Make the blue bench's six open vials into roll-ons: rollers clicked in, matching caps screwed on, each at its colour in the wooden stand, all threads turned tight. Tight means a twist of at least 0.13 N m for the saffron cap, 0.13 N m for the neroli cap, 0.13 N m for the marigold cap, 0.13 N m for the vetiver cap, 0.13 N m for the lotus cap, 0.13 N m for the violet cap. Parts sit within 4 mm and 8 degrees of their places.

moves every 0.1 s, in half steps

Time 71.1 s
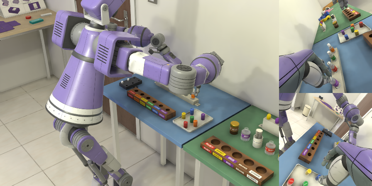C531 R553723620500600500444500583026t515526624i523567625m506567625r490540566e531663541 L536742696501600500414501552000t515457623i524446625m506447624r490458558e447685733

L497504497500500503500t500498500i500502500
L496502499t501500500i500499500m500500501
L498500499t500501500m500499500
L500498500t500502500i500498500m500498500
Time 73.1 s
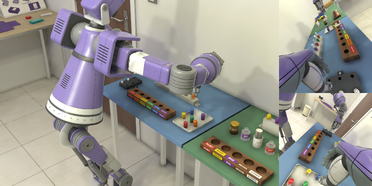C531 R553723620500600500444500583026t515526624i523567625m506567625r490540566e531663541 L476743722500600500414500552022t515472625i524435625m506435625r490459566e387674741

L456544519
L477542509
L492528504
L499514502
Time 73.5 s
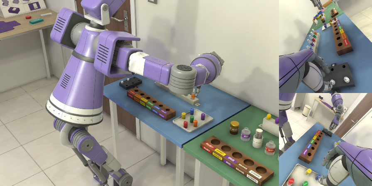C531 R554723620500600500444500583026t515526624i523567625m506567625r490540566e531663541 L471750724500600500414500552022t515472625i524435625m506435625r490459566e383675739

hold
hold
hold
L500508500
L501518498
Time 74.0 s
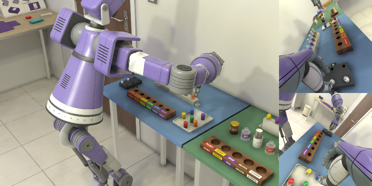C531 R554723620500600500444500583026t515526624i523567625m506567625r490540566e531663541 L471751724500600500414500552022t515472625i524435625m506435625r490459566e384675739

L501528498
L500530500e510506503
L500526500
L500520500
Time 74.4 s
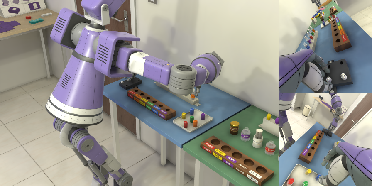C531 R553723620500600500444500583026t515526624i523567625m506567625r490540566e531663541 L471756724500600500414500552022t515472625i524435625m506435625r490459566e386677740

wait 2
L500500500
hold
Lt500496500i500503500m500503500
Lt500493500i500505500m500505500
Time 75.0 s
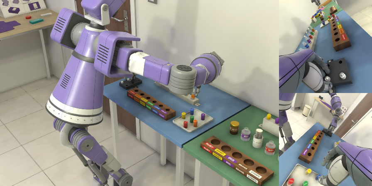C531 R554723620500600500444500583026t515526624i523567625m506567625r490540566e531663541 L471758724500600500414500552019t515470625i524436625m506436625r490459566e386677740

hold
Lt500494500i500505500m500505500
Lt500494500i500505500m500505500
Lt500499499i500505500m500505500
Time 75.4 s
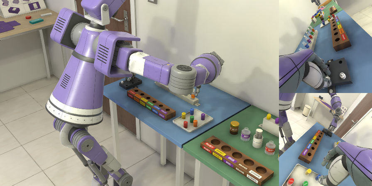C531 R553723620500600500444500583026t515526624i523567625m506567625r490540566e531663541 L471758724500600500414500552008t515465625i524442626m506442626r490459566e386677740

Lt500500499i500506500m500505500
Li500506500m500500499
Lt500497499i499503499m500501499
Lt500492498i499501499m500502499r500500499
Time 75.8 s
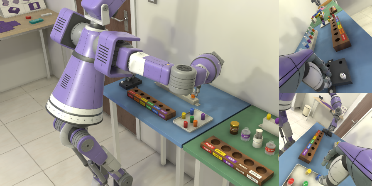C531 R554723620500600500444500583026t515526624i523567625m506567625r490540566e531663541 L471757724500600500414500552007t515466625i524446626m506443625r490459566e386677740

L500498500t501491498m500504499r500500497
L500488500
L500474500i499503499r500500497
L502454501t500494498r500500497
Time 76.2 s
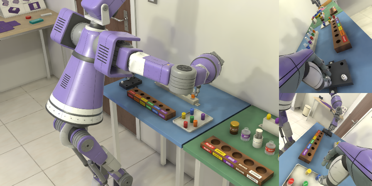C531 R554723620500600500444500583026t515526624i523567625m506567625r490540566e531663541 L471754724500600500414500552005t516464624i524444626m506443626r490459562e385676740

L506438499
L522424492
L544426484r500499498
L570450477
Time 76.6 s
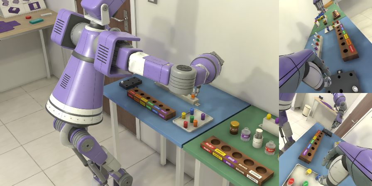C531 R553723620500600500444500583026t515526624i523567625m506567625r490540566e531663541 L477739722500600500414500552005t516464624i524445626m506444626r490459560e386673741

L588476471
L599492467e597522517
L600498466e602520511
L601500469e603518504
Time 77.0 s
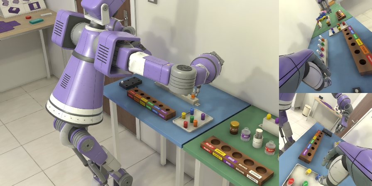C531 R554723620500600500444500583026t515526624i523567625m506567625r490540566e531663541 L498738715500600499414500552005t516464624i524445626m506444626r490458559e404677744

L599502467501500498500t499493498m500505498r500499499
L599500467t499492498
L596500468i499504498r500499498
L587502470t499491497
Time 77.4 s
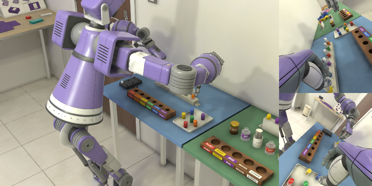C531 R554723620500600500444500583026t515526624i523567625m506567625r490540566e531663541 L518738709500600500414500552005t515464624i524445625m506444626r490457557e425681742

L574506476r500500498
L552510483
L532516490
L512512495
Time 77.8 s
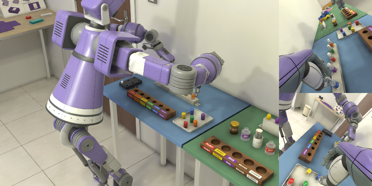C531 R554723620500600500444500583026t515526624i523567625m506567625r490540566e531663541 L528740705500600500414500552005t515464624i524445625m506444626r490457556e437683738

L503506500
hold
hold
Lt500490497i499504499m499506497
L499502502t500487496i499506498m499508496
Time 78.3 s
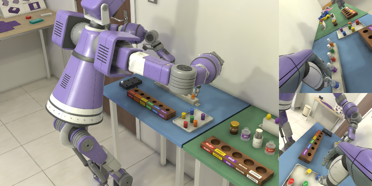C531 R554723620500600500444500583026t515526624i523567625m506567625r490540566e531663541 L528741705500600500414500552005t515464624i524445625m506444626r490457556e437684738

L499506502t500486496
L499510502
L500510500
L500510500
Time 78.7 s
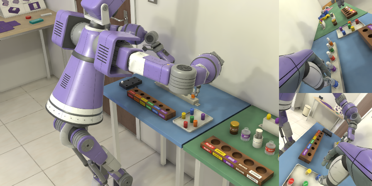C531 R553723620500600500444500583026t515526624i523567625m506567625r490540566e531663541 L528742706500600500414500552003t515463624i524445625m506444625r490457556e437685738

L500512500r499499500
L500512500
L499512502
L499514502
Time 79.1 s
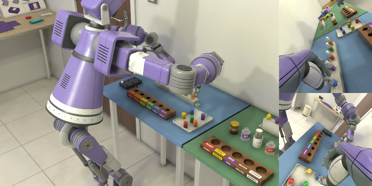C531 R553723620500600500444500583026t515526624i523567625m506567625r490540566e531663541 L528744706501600500414501552003t515463624i524446625m506444625r489457556e437686737

L496518502e500500500
L496522502
L495526503
L495528503
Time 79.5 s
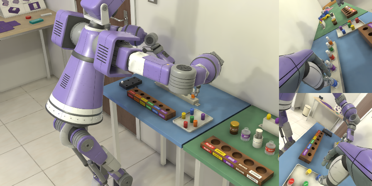C531 R553723620500600500444500583026t515526624i523567625m506567625r490540566e531662541 L528744706502600500414501552003t515463624i524446625m506445624r489457556e437685737

Lt501486495i498506498m500506498
hold
hold
L496512502
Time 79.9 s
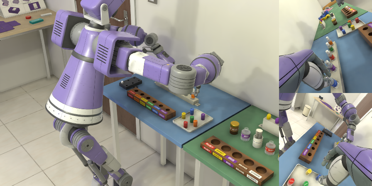C531 R553723620500600500444500583026t515526624i523567625m506567625r490540566e531663541 L528745706502600500414502552003t515464624i523446625m506446623r489457556e437685737

L500502500
L500500500
hold
hold
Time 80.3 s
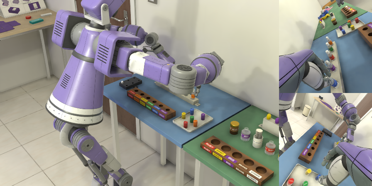C531 R554723620500600500444500583026t515526624i523567625m506567625r490540566e531663541 L528744706500600500414500552003t515464624i523446625m506445624r489457556e437685737

L500502500
Lt501489497i499505498m500505498
Lt500496499i500502499m500502499
Lt500501500i500499500m500499500
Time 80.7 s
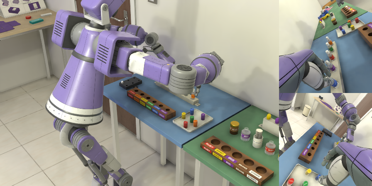C531 R554723620500600500444500583026t515526624i523567625m506567625r490540566e531662541 L528744706500600500414500552004t516464625i524446625m506445625r489457556e437685737

Lt500501500i500498500
Lt500502500i499498500m500498500
Lt500502500i500497500m500497500
Lt500503499i500497500m500496500
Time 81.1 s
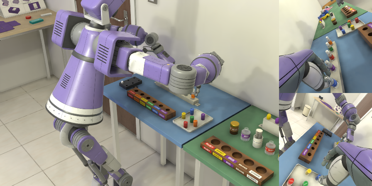C531 R554723620500600500444500583026t515526624i523567625m506567625r490540566e531662541 L528744706500600500414500552009t515466625i523443625m506442624r489457556e437685737

Li500497500
Lt500501500i500497500r500502504
Lr501503506
Lr501503507
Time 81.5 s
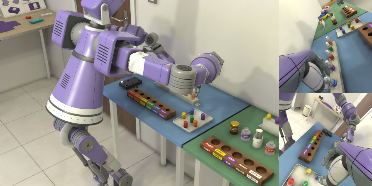C531 R553723620500600500444500583026t515526624i523567625m506567625r490540566e531662541 L528744706500600500414500552014t515468624i524440625m506439625r490459559e437685737

Lm501499501r500501505
L500498500r500500504
L500492500
L500486500r500500502
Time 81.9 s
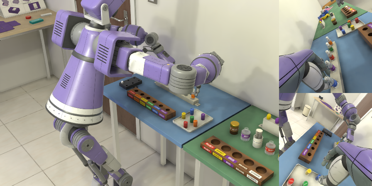C531 R554723620500600500444500583026t515526624i523567625m506567625r490540566e531662541 L528744706500600500414500552014t515468624i524439625m507438625r490460565e437685737

L500486500
L500490500
hold
hold
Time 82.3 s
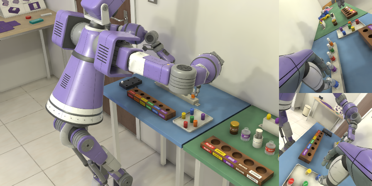C531 R554723620500600500444500583026t515526624i523567625m506567625r490540566e531662541 L528742706500600500414500552015t515468624i524439625m507438625r490460566e437684738

hold
Lt500495500i500504500m500506500
L498500499
Lt500495500i500504500m500506500
Lt500495500i500505500m500506500
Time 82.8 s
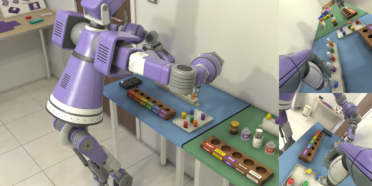C531 R553723620500600500444500583026t515526624i523567625m506567625r490540566e531662541 L528741705500600500414500552004t516463625i524443625m507444626r490460566e437684738

Lt499495500m500506500
Lt499497500i500505500m500502499
L499504502t500497499i500501500m499503498
L499510502t500493497i499502499m499505497r500500498
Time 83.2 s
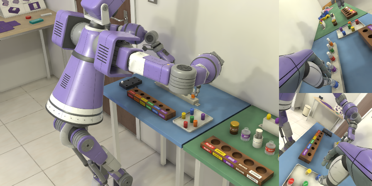C531 R553723620500600500444500583026t515526624i523567625m506567625r490540566e531662541 L528742706500600500414500552000t515461625i524448625m506445626r490460566e437684738

L499512502t501491497m499507497r500500497
L497516503t500492497i499502499
L496520502500502503500m500507497r500500497
L495524503t499495498i500500499m500506497r500500497
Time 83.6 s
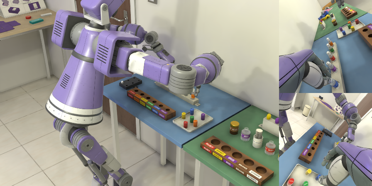C531 R553723620500600500444500583026t515526624i523567625m506567625r490540566e531662541 L528742706501600500415501552000t516460624i523448625m506445626r490460562e437684738

L495528503
L493532502t499494498r500499497
L492534504
L492538504
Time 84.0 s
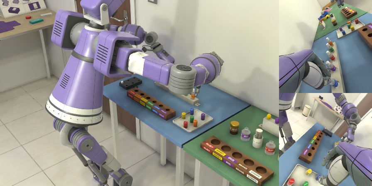C531 R553723620500600500444500583026t515526624i523567625m506567625r490540566e531662541 L528743706502600500415501552000t517459623i523447624m507444626r490459559e437685738

L493542505
R503502503 L502502501499500502500
L500502500500500503500
hold
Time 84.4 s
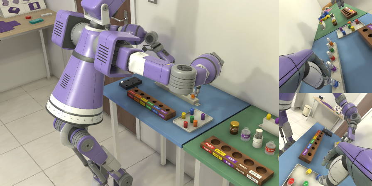C531 R554723620500600500444500583026t515526624i523567625m506567625r490540566e531663541 L528742706501600500415501552000t517459623i523447624m507444626r490459559e437685738

Li500501500
hold
hold
L498502499500500503500t499496499m499505498
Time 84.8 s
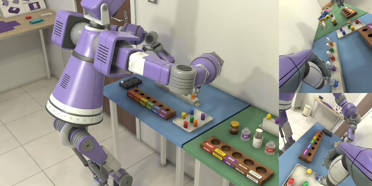C531 R553723620500600500444500583026t515526624i523567625m506567625r490540566e531663541 L528742706501600500415501552000t517459623i523448624m507444626r490459559e437685738

L498500499t500499500m500502500
R500500500 L498498499t500501500i500499500m500499500
L500494500t500501500i500498500m500498500
L496482502t500502500i500497500m500497500
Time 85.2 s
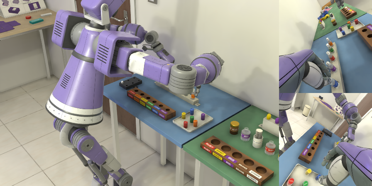C531 R553723620500600500444500583026t515526624i523567625m506567625r490540566e531663541 L527741706500600500415500552001t517460624i523446624m507443627r490459559e437684738

L487470503t500504500i500496500m500496499r500500501
L461474507t499510500i500490501m500491499r500501504
L433488512m500493499r500501505
L412500516t499507501i500493501r500501505
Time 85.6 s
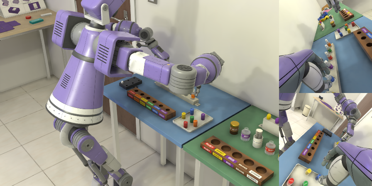C531 R554723620500600500444500583026t515526624i523567625m506567625r490540566e531663541 L518737708500600500415500552018t516469624i523437625m507435626r490460563e429682741

L408506515
L404508517r500500502e406484514
L406508516
L406508516t499501500i500499500r500500501
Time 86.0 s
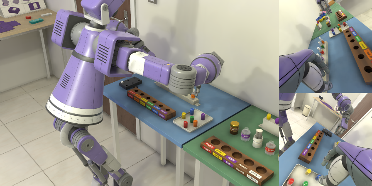C531 R554723620500600500444500583026t515526624i523567625m506567625r490540566e531662541 L498738711500600500415500552021t516471625i523435625m507434626r490460565e410679744

L404508517
L405508518
L404508517
L406510516
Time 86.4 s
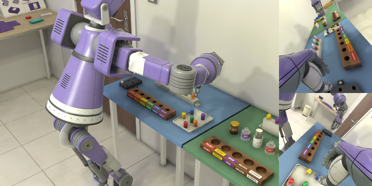C531 R553723620500600500444500583026t515526624i523567625m506567625r490540566e531662541 L479740714500600500415500552023t515472625i523435625m507434626r490460566e391675742

L406514516
L420528515
L440540510
L464544506
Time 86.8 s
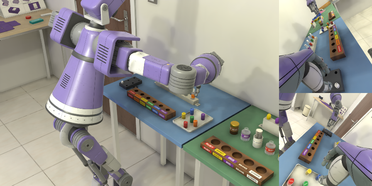C531 R553723620500600500444500583026t515526624i523567625m506567625r490540566e531662541 L463746717500600500415500552023t515472625i523435625m507434626r490460566e377670737

L485536503
L497520500
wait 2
L500500500
L500502500
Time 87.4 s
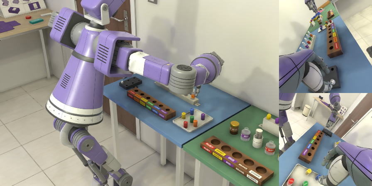C531 R553723620500600500444500583026t515526624i523567625m506567625r490540566e531662541 L462750717500600500415500552023t515472625i523435625m507434626r490460566e376671737

L500510500
L500518500
L500526500
L501532498
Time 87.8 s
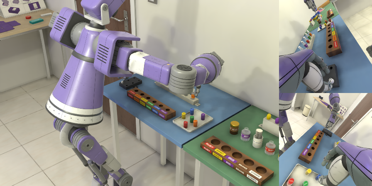C531 R553723620500600500444500583026t515526624i523567625m506567625r490540566e531662541 L462753717500600500415500552023t515472625i523435625m507434626r490460566e377672737

L501528498
L500522500
L500512500
hold
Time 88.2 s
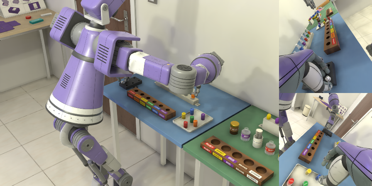C531 R553723620500600500444500583026t515526624i523567625m506567625r490540566e531663541 L463758717500600500415500552023t515472625i523435625m507434626r490460566e379674737

L500500500
hold
Lt500496500i500502500m500503500
Lt500494500i500505500m500505500
Lt500494500m500506500
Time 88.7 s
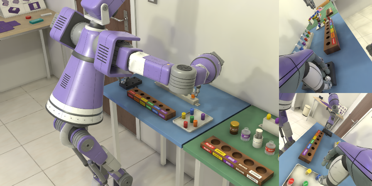C531 R553723620500600500444500583026t515526624i523567625m506567625r490540566e531662541 L463758717500600500415500552015t515468625i523438625m507438626r490460566e379674737

Lt500494500i500505500m500506500
Lt500495500i500505500m500506500
Lt500495500i500505500m500506500
Lt500500499i500505500m500503500
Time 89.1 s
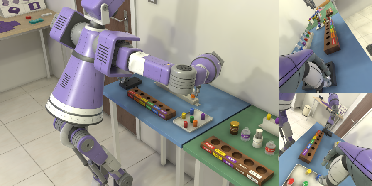C531 R553723620500600500444500583026t515526624i523567625m506567625r490540566e531662541 L463757717500600500415500552007t515465625i524443626m507444626r490460566e379674737

Lt500496499i500501500m500502499
Lt501491497i500502499m499503498r500500499
Lt501487496i499503498m499504497r500500497
L500498500
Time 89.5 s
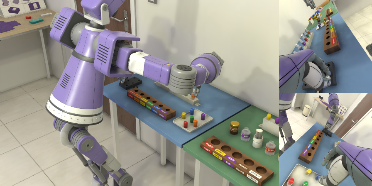C531 R553723620500600500444500583026t515526624i523567625m506567625r490540566e531663541 L463758717500600500415500552004t515463624i524442625m506445625r490460564e379674737

L500488500t501490497i499505498r500500497
L501474498m500504499r500500497
L500454500
L503436500r500500497
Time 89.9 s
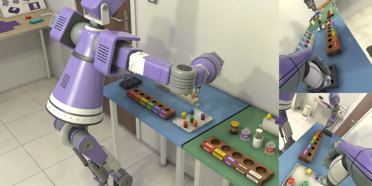C531 R554723620500600500444500583026t515526624i523567625m506567625r490540566e531663541 L463751717500600500415500552004t515462624i524442625m506444625r490460561e377672737

L523426501
L544428500r500499497
L571450499e553508523
L589474498
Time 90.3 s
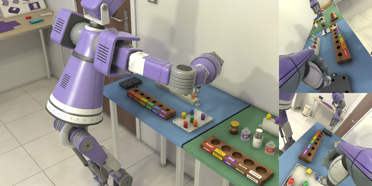C531 R553723620500600500444500583026t515526624i523567625m506567625r490540566e531662541 L473738717500600500415500552004t515462624i524442625m506444625r490459558e381671739

L602492498500498500500t501491498i498506498r500499498
L601498497
L599500499
L598500497
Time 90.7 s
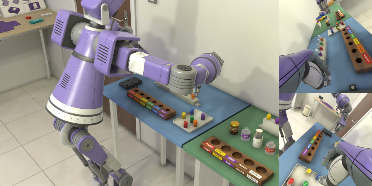C531 R553723620500600500444500583026t515526624i523567625m506567625r490540566e531663541 L494738717500600500414500552004t515463625i523442625m506445625r490458556e401677743

L599500499
L597500499e593512496
L589502498e586506493
L579504498
